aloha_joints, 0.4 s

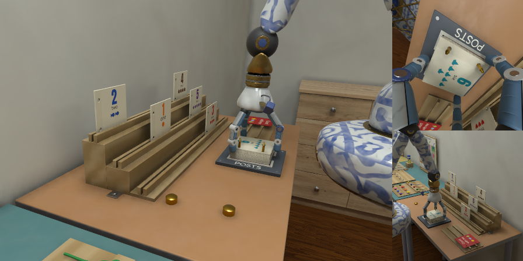R joints 8 26 9 134 -11 21 11, 386 1 47, 0 0 -100, 100 -1 0, 118, tips 0 -68 147, 58 32 146, -58 32 146. Torso joints 498. Base. Camera 277 701 301, 34 -89 -31, -93 -37 5
[0.146, 0.446, 0.165, 2.334, -0.198, 0.374, 0.197, 0.83, 0.000, -0.068, 0.147, 0.058, 0.032, 0.146, -0.058, 0.032, 0.146, 0.498, 0.000, 0.000, 0.000]

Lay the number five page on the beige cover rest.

[0.175, 0.394, 0.190, 2.324, -0.175, 0.436, 0.169, 0.88, 0.000, -0.071, 0.147, 0.061, 0.034, 0.146, -0.061, 0.035, 0.146, 0.498, 0.000, 0.000, 0.000]
